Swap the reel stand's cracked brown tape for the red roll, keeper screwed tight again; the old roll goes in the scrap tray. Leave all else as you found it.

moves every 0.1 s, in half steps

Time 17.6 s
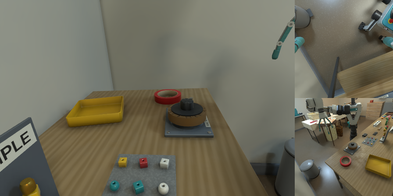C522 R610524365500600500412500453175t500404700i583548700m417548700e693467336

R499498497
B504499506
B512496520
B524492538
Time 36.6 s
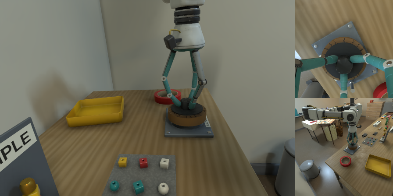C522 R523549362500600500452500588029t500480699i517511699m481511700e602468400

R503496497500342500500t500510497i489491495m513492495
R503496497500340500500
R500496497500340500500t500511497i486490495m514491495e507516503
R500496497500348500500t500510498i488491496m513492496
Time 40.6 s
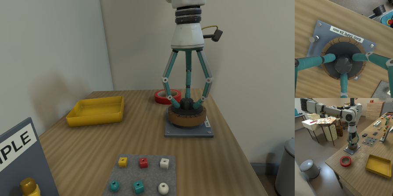C522 R523549362499600500463500407041t500473700i523513699m476514700e603455396

R500496497501652498500e499474492
R500498497500614500500
R500498497500568500500
hold
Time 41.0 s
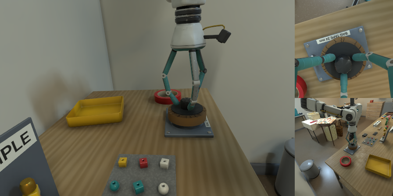C522 R523549362500600500418500443041t500473700i523513699m476514700e602451395

hold
hold
hold
Rt500503500i498499500m503498500
R501498498500498500500t500506500i496498500m505497500
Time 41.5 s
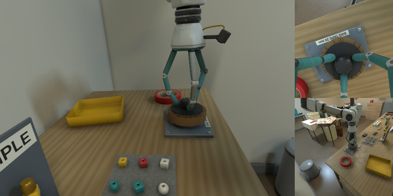C522 R523549362500600500416500445040t500474700i523513699m477513700e602451395

Ri496497500m505497500
R501498498500496500500t500506500i496497500m505497500
Rt500500499i496498500m501499499
R500498497500488500500t500502499i499500500m502498499
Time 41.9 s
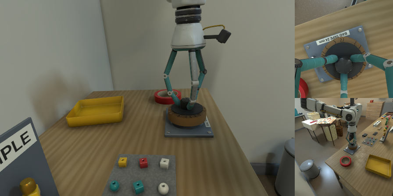C522 R523549362500600500417500444031t500478700i519511700m480512700e602451395

R500498497500452500500t500507498i493496498m509495497
R500498497500408500500t500512497i488493496m515492495
R500498497500372500500i488492496e508522509
R500496497500352500500i489492496
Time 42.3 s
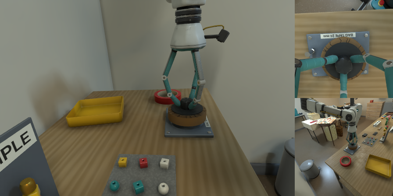C522 R523549362500600500442500418029t500479699i517511699m481510700e603454396

R498496496500344500500
R498496496500342500500
R500496497502342501500t500512497i489491496m515493496e508526509
R499496494502340501500t500513496i487490495m517492495
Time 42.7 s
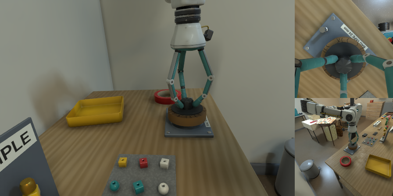C522 R523549362500600499520499402029t500479699i518510699m481510699e603457397

R501496496500340500500t500514496i485489494m518491494
R501498496500340500500t500511497i489492496m514494496e505524507
R500496497500342500500t500512496i487492495m515493495
R501496496500342500500t500514496i485491494m516492494
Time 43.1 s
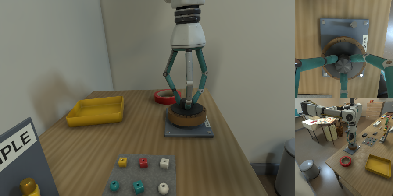C522 R523549362500600500586500449029t500479699i518510699m482511700e603460398

R501496496500342500500t500515495i483490493m518491493e502518507
R501496496500340500500
R501496496500340500500t500515496m518491494
R501496496500340500500i483489494e506518505
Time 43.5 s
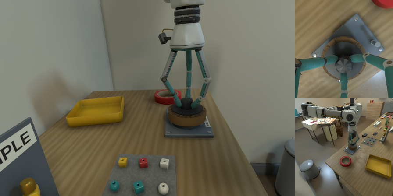C522 R523549362500600500595500530028t500480699i518510699m482511699e603463399

R501496496500340500500
R501496496500340500500
R501496496500342500500e506520505
R501496496500342500500t500512497i485491495m515491495
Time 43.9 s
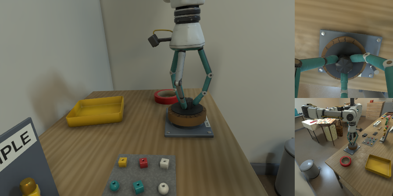C522 R523549362500600500542500591028t500480699i518510699m482511700e603466399

R501496496500342500500t500513496i483490493m516490494e507514503
R501496496500340500500t500514496i482489493m517489494
R501496498500340500500t500512496i484489493m516490494
R501496498500340500500t500514496i483488493m518489493e507516503
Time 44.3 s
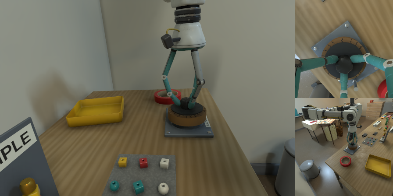C522 R523549362500600500461500592029t500480699i518511699m482511700e603468400

R501496498500342500500
R500496497500342500500
R500496497500340500500t500509498i488491496m513493496e506510502
R500496497500348500500
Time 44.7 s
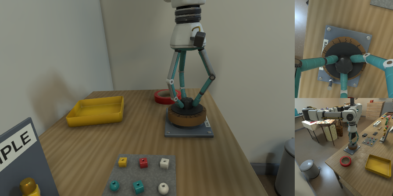C522 R523549362500600500410500543028t500480699i518511699m482511700e603470400

R500496497500386500500
Rt500510497
hold
hold
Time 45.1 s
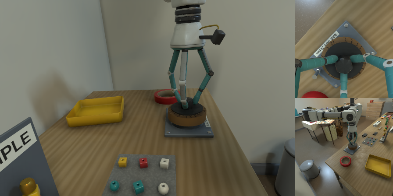C522 R523549362500600500401500486029t500480699i518510699m481511700e603471400

hold
Rt500512497i487490495m515492495
Rt500509497i489492496m512494496
Rt500503499i496497499m504498499
R500498497500508500500t500499500i501500500m499500500
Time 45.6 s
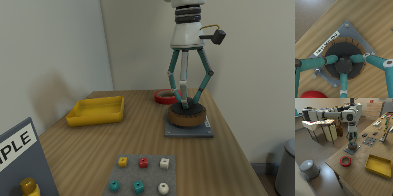C522 R523549362500600500401500484030t500479699i518511699m481511700e603471400

R500498497500548500500t500499500i501501500m499501500
R500498497500592500500t500498500i502501500m499501500
R500498497500630500500t500498500i502501500m498501500e504492498
R500498497501648498500t500495500i504502500m496502500
